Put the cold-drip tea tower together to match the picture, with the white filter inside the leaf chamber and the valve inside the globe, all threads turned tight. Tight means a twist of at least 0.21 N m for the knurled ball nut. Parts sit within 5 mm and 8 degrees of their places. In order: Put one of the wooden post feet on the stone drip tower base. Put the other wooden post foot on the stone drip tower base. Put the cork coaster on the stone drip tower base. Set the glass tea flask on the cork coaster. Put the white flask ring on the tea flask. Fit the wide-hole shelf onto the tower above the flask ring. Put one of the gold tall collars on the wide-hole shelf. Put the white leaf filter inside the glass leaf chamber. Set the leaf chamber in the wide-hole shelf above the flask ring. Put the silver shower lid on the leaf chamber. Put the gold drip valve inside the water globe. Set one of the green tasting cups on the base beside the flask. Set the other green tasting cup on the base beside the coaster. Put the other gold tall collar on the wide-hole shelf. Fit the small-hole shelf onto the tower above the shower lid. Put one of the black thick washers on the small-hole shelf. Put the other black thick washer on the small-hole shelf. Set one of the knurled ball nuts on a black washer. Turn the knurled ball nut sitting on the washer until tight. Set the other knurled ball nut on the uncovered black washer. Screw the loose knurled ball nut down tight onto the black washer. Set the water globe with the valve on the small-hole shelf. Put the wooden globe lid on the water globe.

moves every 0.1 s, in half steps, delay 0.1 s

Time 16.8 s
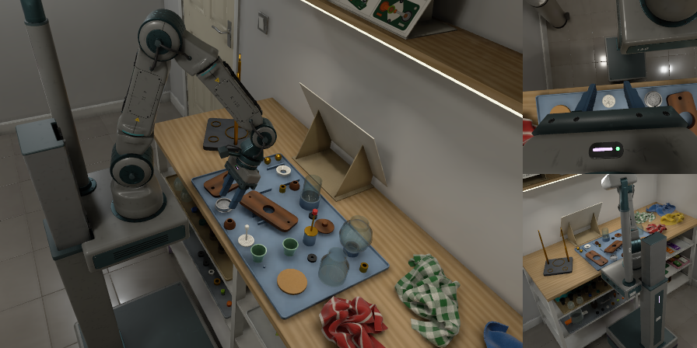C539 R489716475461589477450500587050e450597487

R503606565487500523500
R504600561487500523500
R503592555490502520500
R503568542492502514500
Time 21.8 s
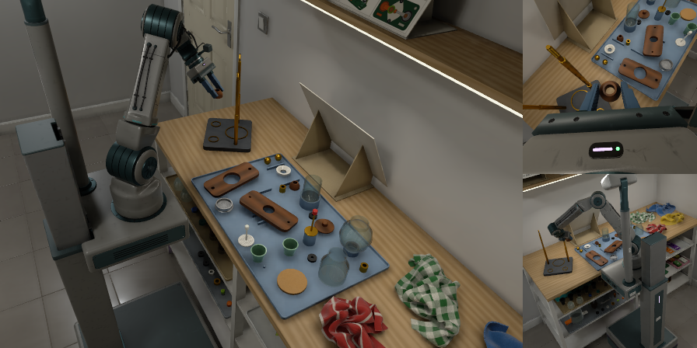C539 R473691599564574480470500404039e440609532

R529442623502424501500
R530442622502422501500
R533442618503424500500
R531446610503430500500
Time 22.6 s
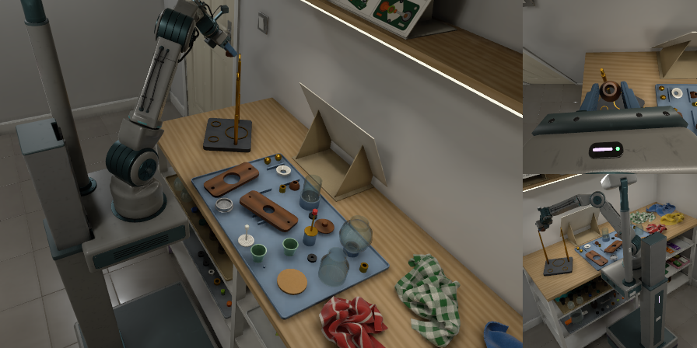C539 R482670643554574540560500420039e449611532

R505492516500488500500
hold
R503500502
hold
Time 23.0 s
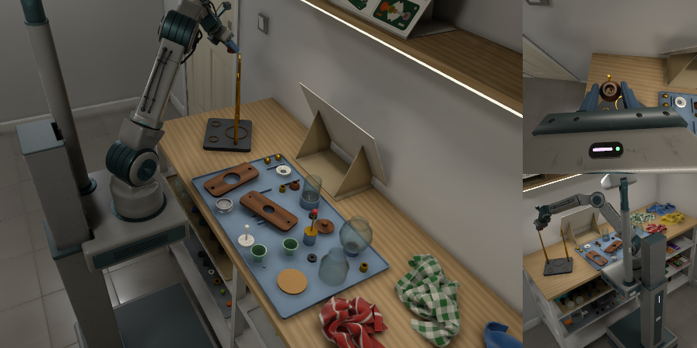C539 R483668646551574543565500424039e451613533

hold
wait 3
R513504510
R526508522
R536518532
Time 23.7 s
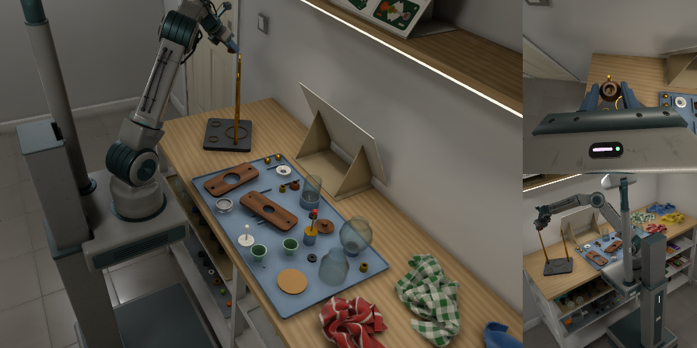C539 R484668647551574543565500424039e451613534

R536522532
R524522521
R510522507
R500526500
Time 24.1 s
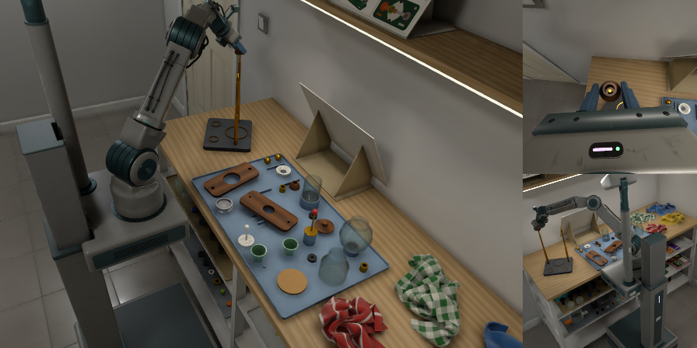C539 R490673653551575543565500424039e455619540

R498532499
R500536500
R500534500
R500538500
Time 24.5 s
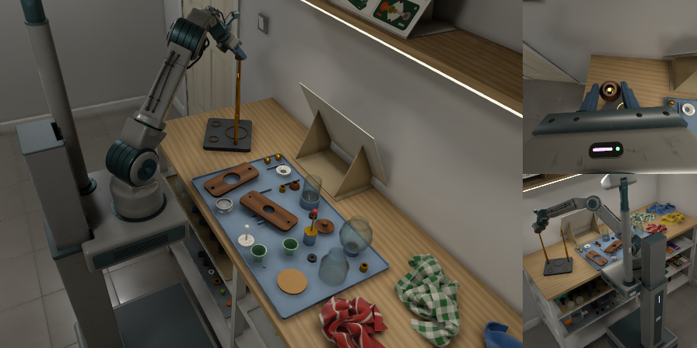C539 R491679653551574543565500424039e455620540

R500546500
R501570498e510516513
R500592500
R500606500
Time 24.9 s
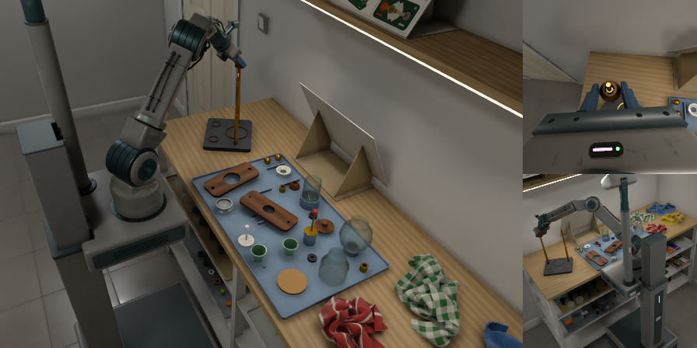C539 R490689653551574543565500424039e456622542

R500604500
R501584498
R500560500
R500536500
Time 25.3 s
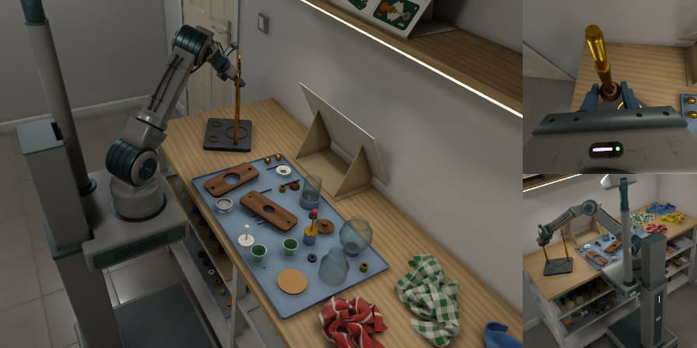C539 R491710653551575543565500424039e457628548

R498526499
hold
hold
hold
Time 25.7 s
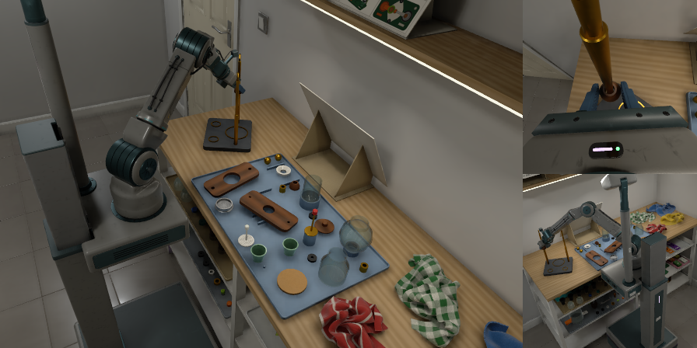C539 R490716653551575543565500424039e457630550

hold
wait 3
R500508500
R498514499
R498518499
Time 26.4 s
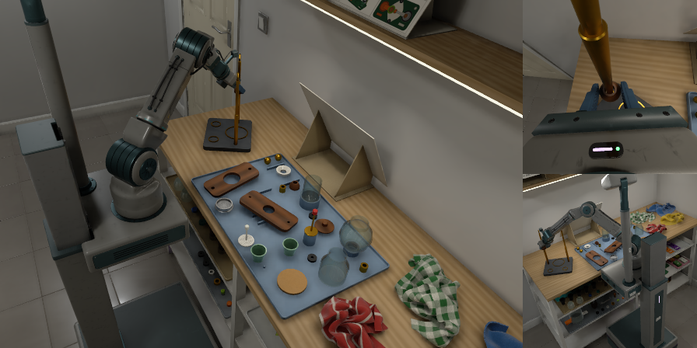C539 R490717653551575543565500424039e457630550

R500516500
R501510498
hold
hold
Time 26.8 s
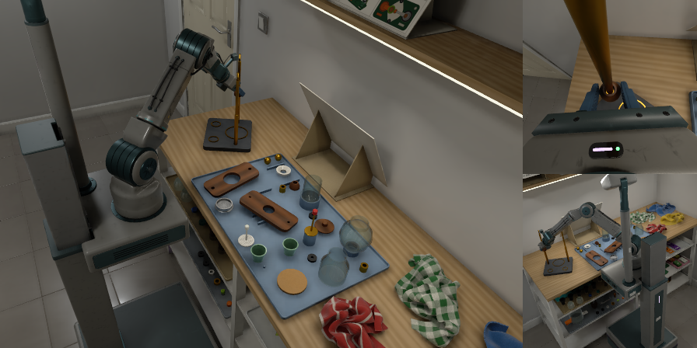C539 R490719653551575543565500424039e457631551

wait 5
R501518498
R501540498
R501572498
R501594498e503546532
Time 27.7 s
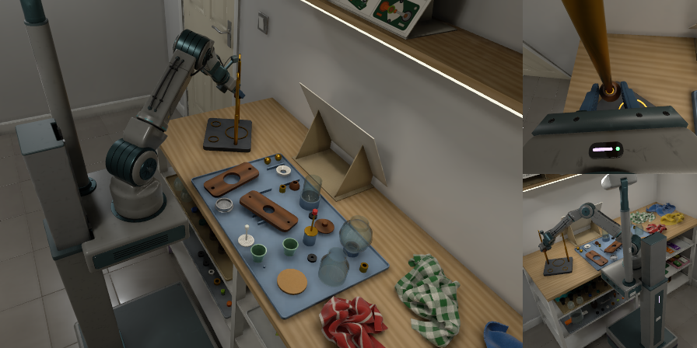C539 R490723653550574544565500424039e457633552

R501610498e504556538
R501608498e502558537
R500588497e498550532
R500566497e497542523
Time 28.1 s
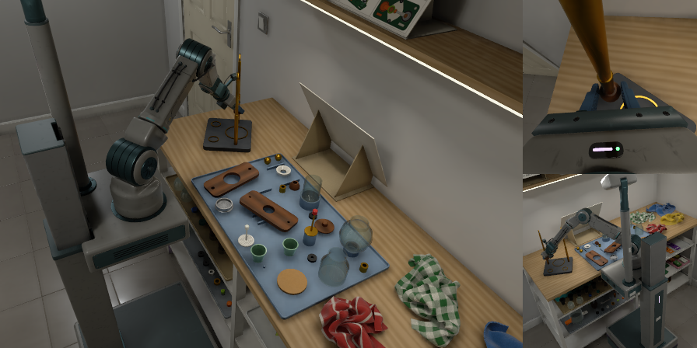C539 R491743653550575544565500424040e457643559

R501542498e499528514
R501526498e501518508
R501512498
R501504498501500498500
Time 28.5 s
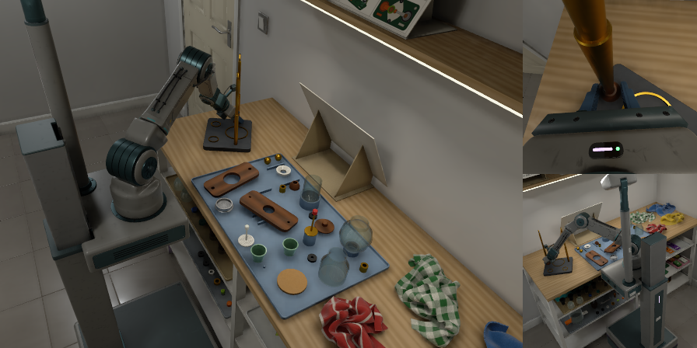C539 R490754653551575543565500424039e457650563

hold
hold
R501500498500500500511
hold
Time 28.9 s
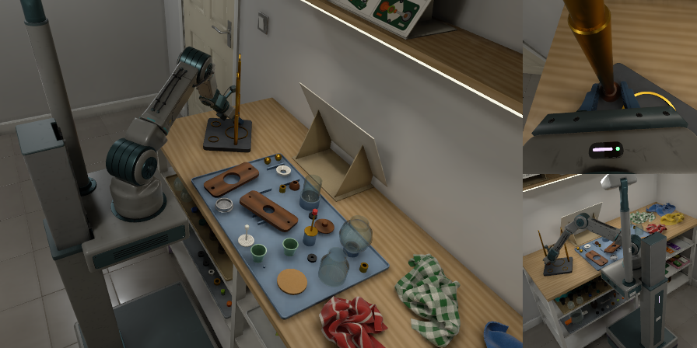C539 R490754653551574544565500424039e457650563

hold
hold
R496496499
R490486493
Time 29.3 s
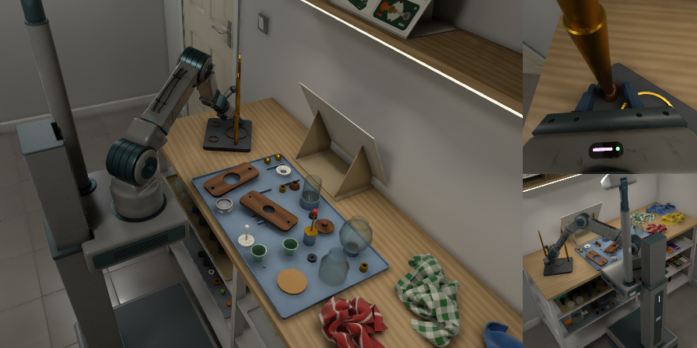C539 R491755652551574544565500424050e457650563

R482472484
R467452467500502500500
R455440450500506500500
R454452422500518500500
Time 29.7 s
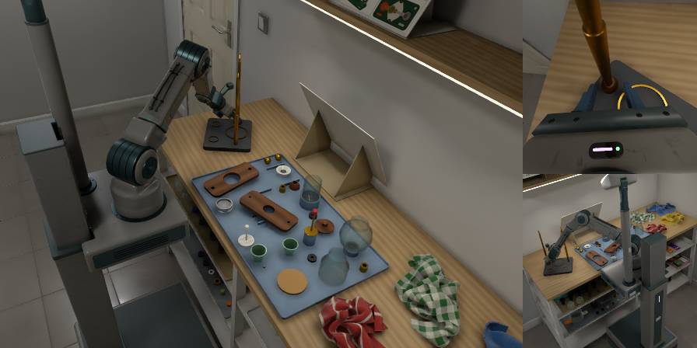C539 R486748648551574543565500424050e455644560

R459474395500530500500
R464492379499540502500
R469500370499546502500
R480504366500550500500
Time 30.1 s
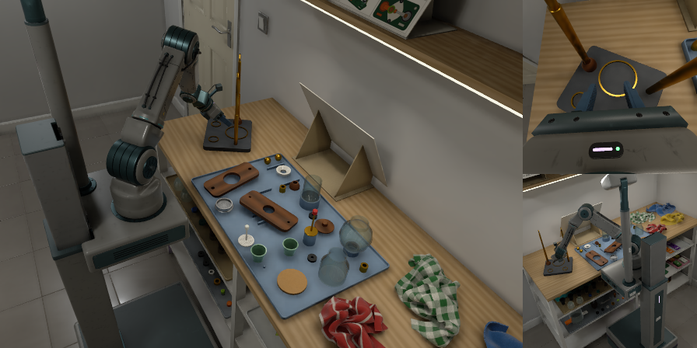C539 R478742626559574532546501411050e448630554

R491504364498552499500
R512502366497554500500e503480480
R534502370499556502500e517484478
R564504380500558500500e531492479
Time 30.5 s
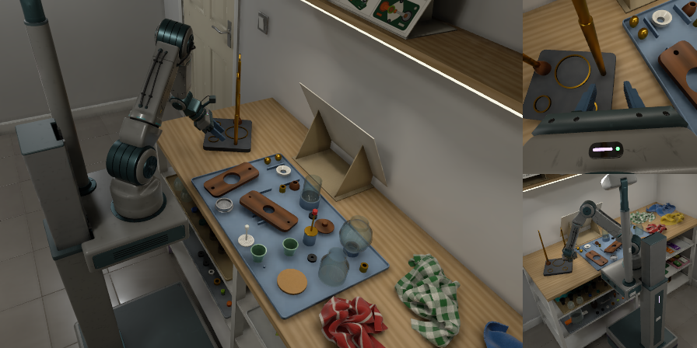C539 R477743599566574508512500401050e445624550

R585504393498556499500
R600504410497552500500
R609502420499550502500
R613502428500548500500
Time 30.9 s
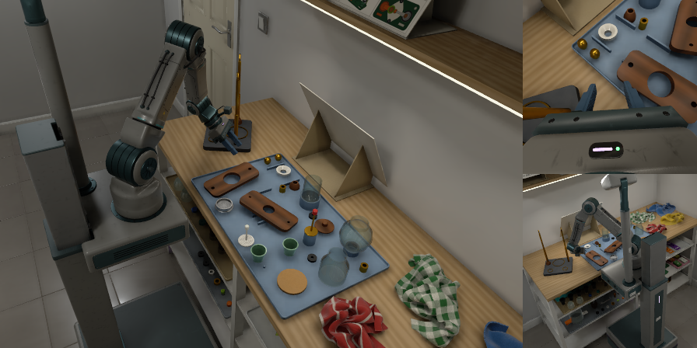C539 R495743579565574482474500403050e452623545

R614500431500546500500
R612502433500544500500
R614502431500544500500
R614502431500546500500
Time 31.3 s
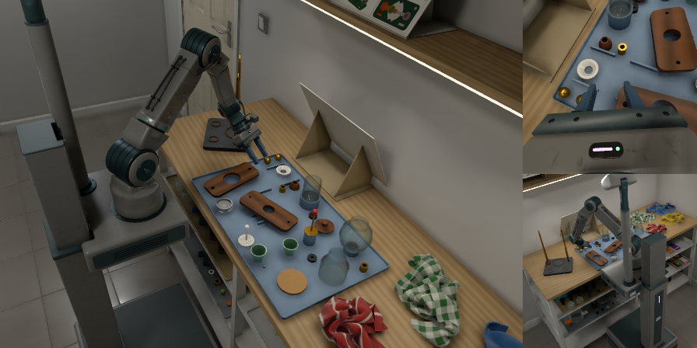C539 R519744565555574463444500417050e465627541

R612500433500544500500
R606500438500542500500
R594500444500538500500
R569502460500528500500
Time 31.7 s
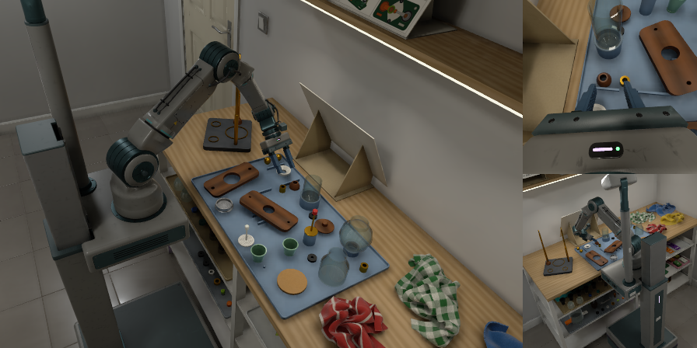C539 R542744551541575447421500439050e479634537

R542500475500516497500
R519498489500506497500
hold
R500500500500500500500
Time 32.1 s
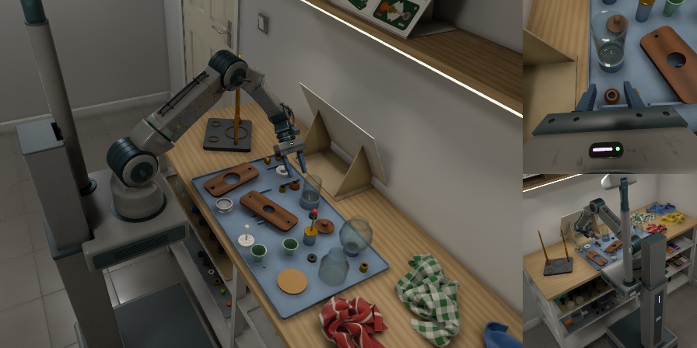C539 R550744547535574443415500448050e485639535

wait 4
R499500502
hold
hold
hold
R500518500
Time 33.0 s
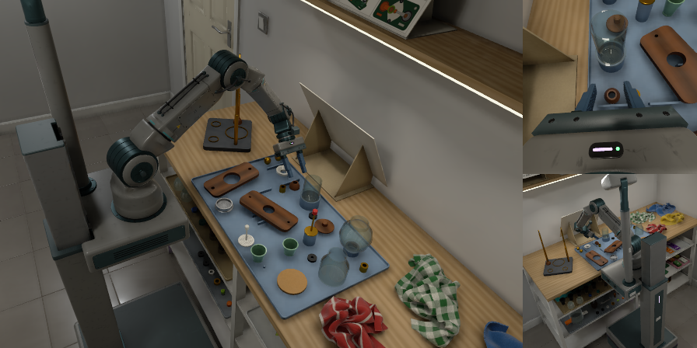C539 R550744547535574443415500448050e485639535

R497536500
R497554500
R499560502
R499552502e517536508
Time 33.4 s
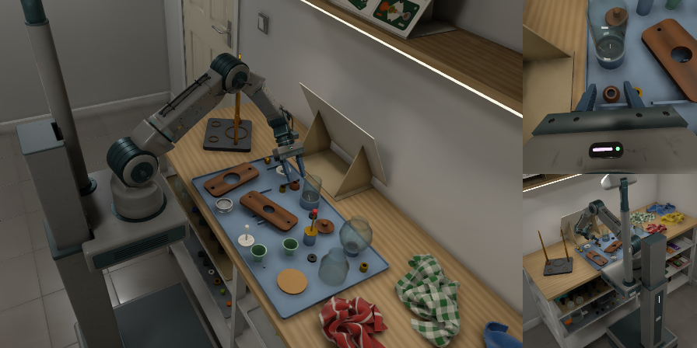C539 R549750547535574443415500448050e486643537

R500534500e513524503
R500516500
hold
hold
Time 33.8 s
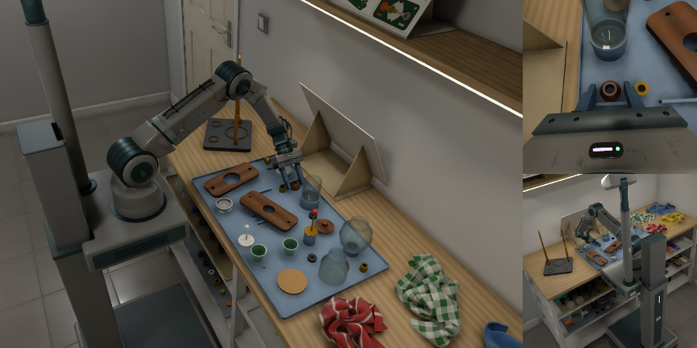C539 R549758547535574443415500448050e489649538

hold
R500500497500500500494
hold
R500500500500500500494
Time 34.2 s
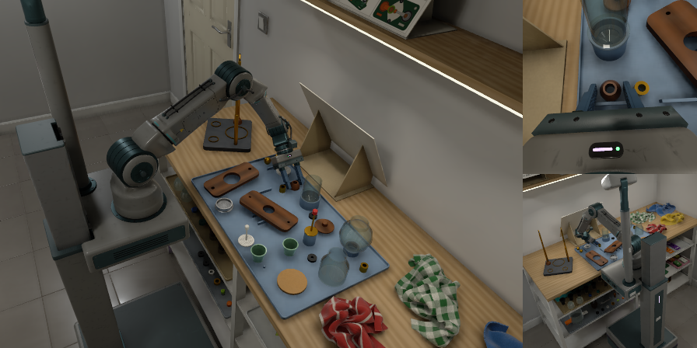C539 R549759547535574443415500448044e489649538

hold
R500500500500500500494
hold
R500496500
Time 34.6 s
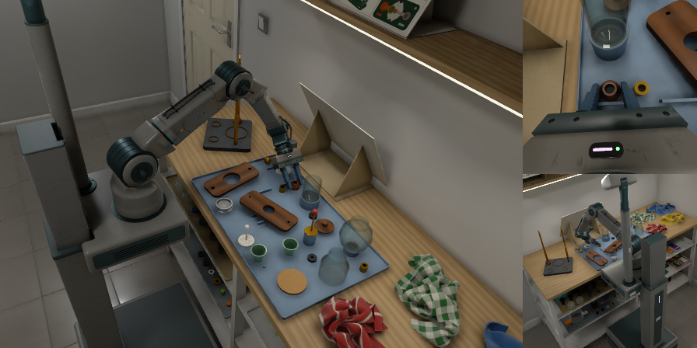C539 R549759547535574443415500448039e489649538

R500484500
R500464500
R499434502
R495410504
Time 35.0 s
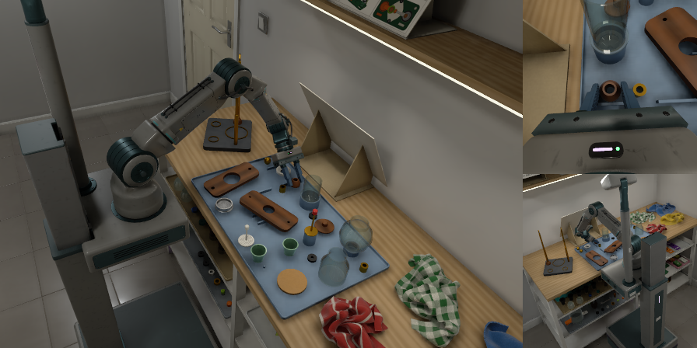C539 R549754547535574443415500448039e488647537

R491390508500498500500
R485380513499496502500
R481376518500496500500
R477376520500496500500
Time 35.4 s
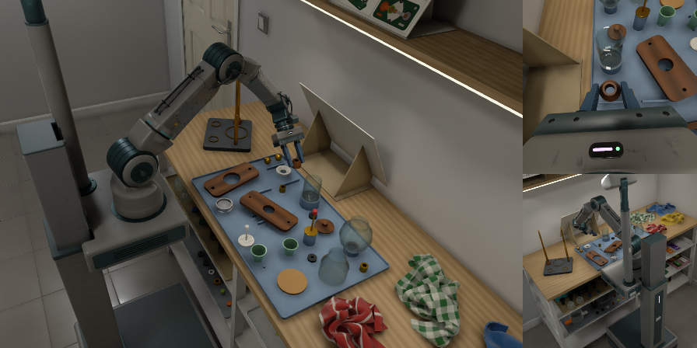C539 R547731549536574444416500446039e481633532

R473378525500494500500
R468380531499492502500
R458388541499490502500
R449396549500490500500
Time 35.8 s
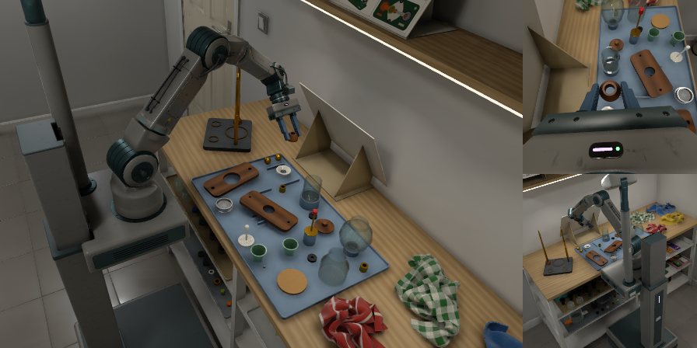C539 R541705555539574446419500442039e471620527

R439406559500488500500
R433416567498484499500
R427428572498482499500
R422438579500482500500
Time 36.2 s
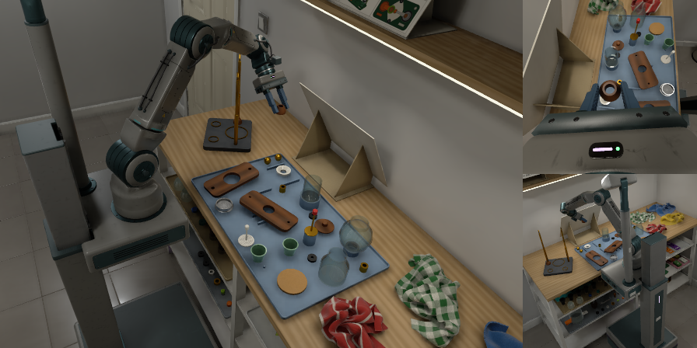C539 R528687568545574450425500434039e461613526

R418444581500482500500
R418446581500480500500
R418446581500480500500
R417448582500480500500
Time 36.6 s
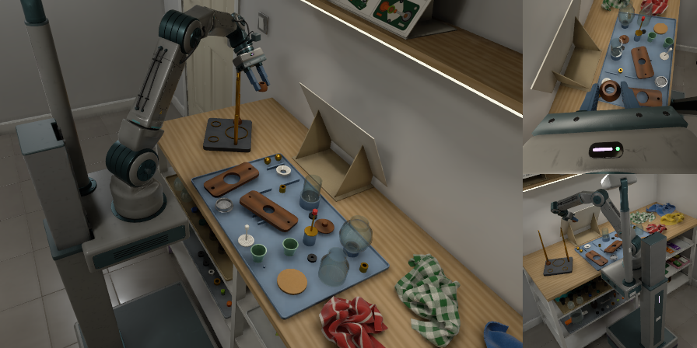C539 R511675584551574457435500424039e453611528

R415456584500482500500
R415466584500480500500
R418480581500480500500
R424494573500482500500
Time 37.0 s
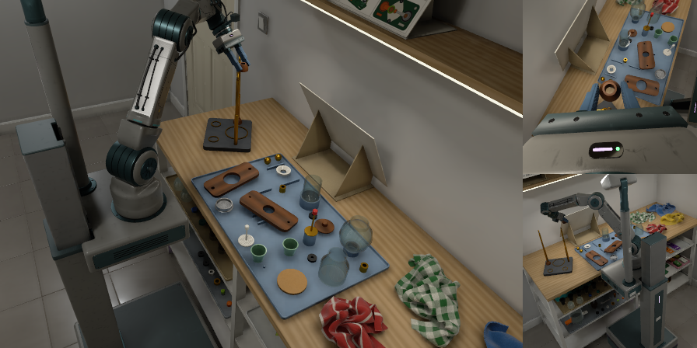C539 R493666601557574464446500416039e446612535

R444504556500488500500
R465510536500492500500
R483510519500494500500
R489510511
